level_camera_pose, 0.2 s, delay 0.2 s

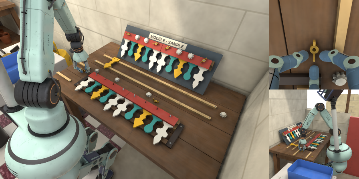R -345 654 827, 0 100 -1, 93 0 38, 23, tips 0 -20 147, 17 10 146, -17 10 146. Base. Camera 676, -1 71 70, 100 2 0
R414664457500600499593500538023t500500500i500500500m500500500 B500500500

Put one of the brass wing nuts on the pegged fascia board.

R414664457500600499593500538014t500506500i497498500m504497500
